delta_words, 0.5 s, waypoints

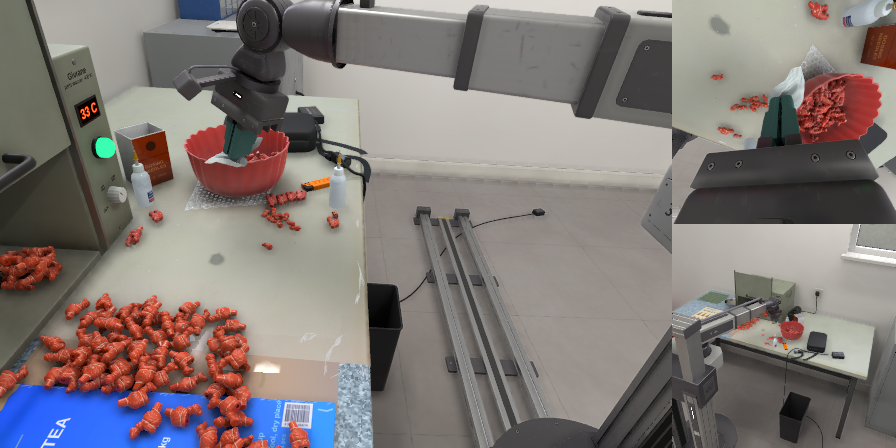R -138 257 598, -30 95 2, -77 -26 58, 2. Camera 1148, 3 55 84, 100 -5 0

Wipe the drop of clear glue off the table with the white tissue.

R left 22 down 1 near 60 tipaway 6 ccw 16 tipright 2 open 3
